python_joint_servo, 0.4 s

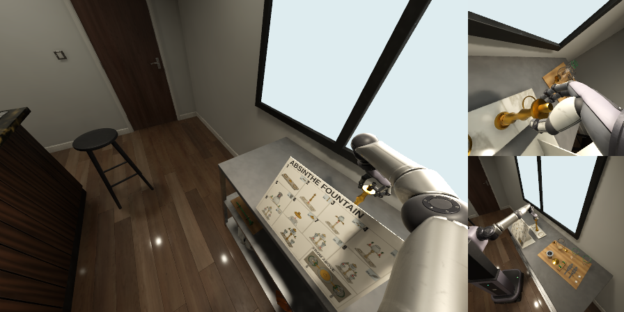R joints 109 49 47 47 87 98 -59, 495 -513 207, 0 0 -100, -64 -77 0, 37, tips 11 13 104, 21 63 105, 3 62 105, -8 34 51. Torso joints 827. Base. Head 0 41. Camera 136 -2 688, 75 0 -66, 0 -100 0
arm.servo_j([1.906, 0.857, 0.825, 0.825, 1.514, 1.716, -1.032])
arm.gripper.move(0.037)
arm.move_thumb(0.011, 0.013, 0.104)
arm.move_index(0.021, 0.063, 0.105)
arm.move_middle(0.003, 0.062, 0.105)
arm.move_ring(-0.008, 0.034, 0.051)
torso.move(0.827)
base.move(0.000, 0.000, 0.000)
head.move(-0.004, 0.714)

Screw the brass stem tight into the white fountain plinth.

arm.servo_j([2.092, 1.052, 0.762, 1.209, 1.309, 1.530, -1.253])
arm.gripper.move(0.049)
arm.move_thumb(0.013, 0.008, 0.104)
arm.move_index(0.021, 0.068, 0.105)
arm.move_middle(0.004, 0.069, 0.105)
arm.move_ring(-0.008, 0.034, 0.054)
base.move(0.000, 0.000, 0.001)
